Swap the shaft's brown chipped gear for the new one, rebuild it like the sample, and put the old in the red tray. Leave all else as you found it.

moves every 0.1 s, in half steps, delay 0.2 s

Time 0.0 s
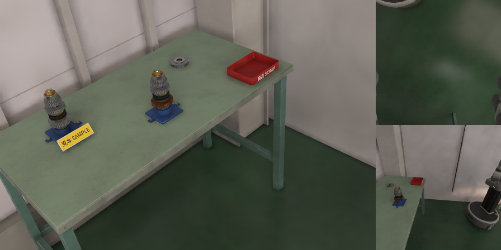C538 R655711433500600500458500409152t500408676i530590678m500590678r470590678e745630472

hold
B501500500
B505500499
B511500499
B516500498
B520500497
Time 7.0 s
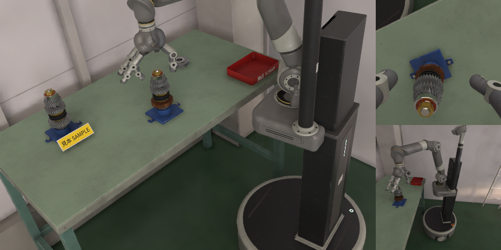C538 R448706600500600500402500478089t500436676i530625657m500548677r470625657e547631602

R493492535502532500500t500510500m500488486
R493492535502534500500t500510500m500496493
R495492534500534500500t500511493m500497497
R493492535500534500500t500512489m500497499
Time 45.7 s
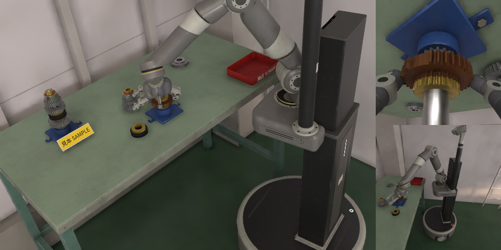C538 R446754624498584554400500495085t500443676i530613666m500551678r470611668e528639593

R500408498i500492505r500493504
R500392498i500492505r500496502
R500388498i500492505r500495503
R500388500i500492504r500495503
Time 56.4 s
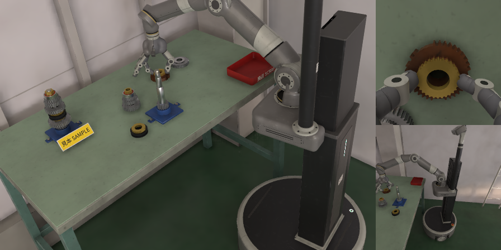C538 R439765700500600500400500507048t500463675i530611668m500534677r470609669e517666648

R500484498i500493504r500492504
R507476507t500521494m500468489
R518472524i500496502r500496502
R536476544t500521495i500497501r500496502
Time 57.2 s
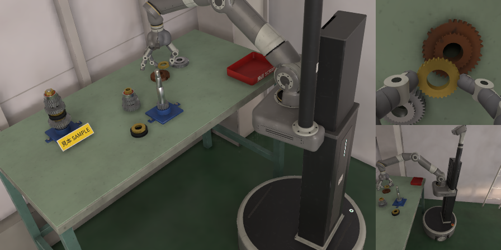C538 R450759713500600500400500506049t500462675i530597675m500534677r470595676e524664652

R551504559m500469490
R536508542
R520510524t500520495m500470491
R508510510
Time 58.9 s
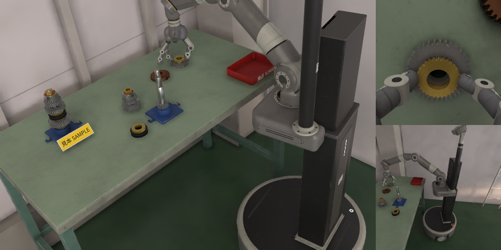C538 R463765728500600500400500507051t500461676i530595676m500535678r470594676e528668660

Rt500508498m500486497
Rt500501500m500499500
Rt500499500m500501500
Rt500498500m500503500
R500500500504500499500t500496500m500503500
R500500498511500498500t500492500i500509496m500508500r500509496
R499500496521500498500t500484500i500517491m500517500r500519490
R499500494531500498500t500478500i500517490m500527499r500522486
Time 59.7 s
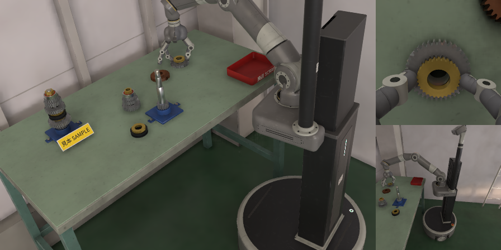C538 R463765728500600502400500507057t500459676i530595676m500539678r470595676e528666658

R499500494535500499500t500481500i500516489m500528499r500518487
R499498494537500499500i500514489m500512500r500512491
R501498494537500497500i500511492m500501501r500508494
R499500494537500497500
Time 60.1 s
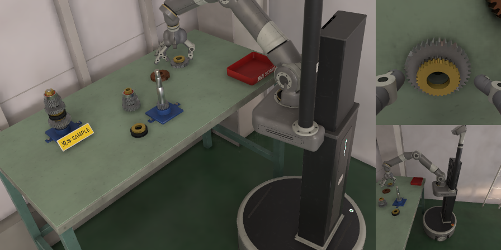C538 R463765728501597525400500507105t500438676i530615664m500567678r470618662e527657647

R497502493533500497500i500503498m500497500
R499502496529500498500r500501499
R499506496521500498500
R498514498
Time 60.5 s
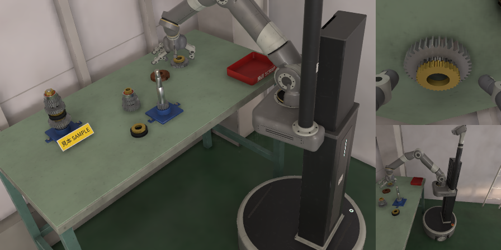C538 R462765727503586551400500507105t500435676i530625657m500564678r470624657e522653635

R500520500
R502520500
R500514500
Ri500501499
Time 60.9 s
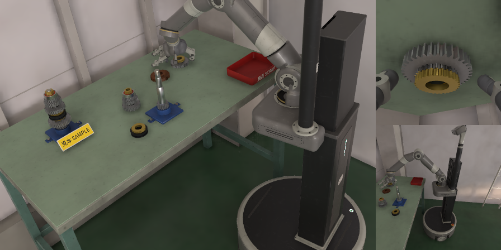C538 R462768727504584554400500507105t500435676i530624658m500563678r470623658e519654633

hold
hold
Rt500508500m500491500
Rt500512500m500488500
Rm500487500
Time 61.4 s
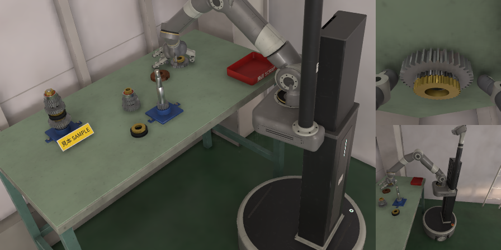C538 R462769727504584554400500507103t500435676i530623658m500562678r470623658e519655633

Rt500508500m500495500
Rt500495500m500499500
Rt500508500i500499500m500479498r500499500
Rt500523498i500496503m500459492r500496503
Rt500536495i500493506m500447484r500493506
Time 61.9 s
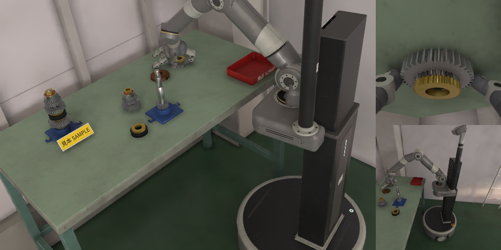C538 R462769727504584554400500507088t500440676i530622659m500552678r470622659e519655633

R502496498i500494505r500494505
R503484496t500540493i500494505m500446482r500495504
R499464485i500493505r500495504
R495440466t500539493
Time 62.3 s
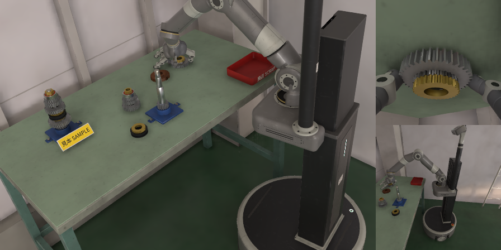C538 R462769726504584554400500507084t500442676i530615665m500549678r470613667e519654633

R490432441502498500500i500496503r500497502
R488432420502496500500i500496503
R487436412
R487440412500498498500i500499500r500501499
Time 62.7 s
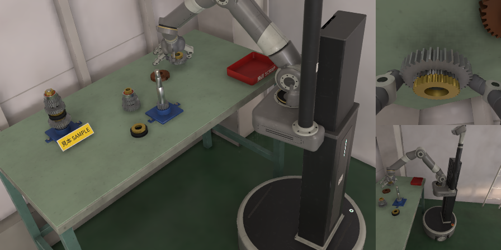C538 R460756715502584555400499505084t500442676i530609670m500550678r470607671e525646624

R487446412498498498500
R487446412498498500500
R488444410500498500500i500496502
R488444410500498500500i500493504m500445482
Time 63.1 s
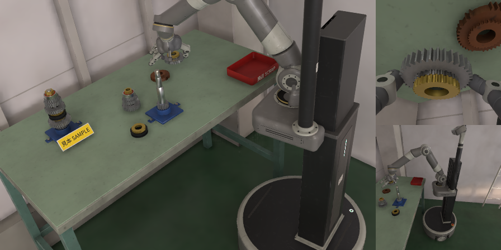C538 R457745695501584554400500503084t500442676i530607671m500550678r470603673e531639614

R485444411500498498500
R487444412500498498500i500495502
R487446412500498500500
R487444412500498500500i500497501
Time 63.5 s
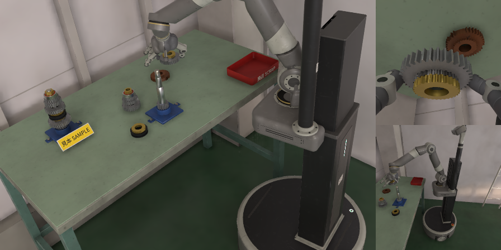C538 R454733676500584555400500501084t500442676i530600674m500550678r470603673e538634606

R487444412500498500500i500496502
R485446411500496498500
R486446409
R487446412498498500500
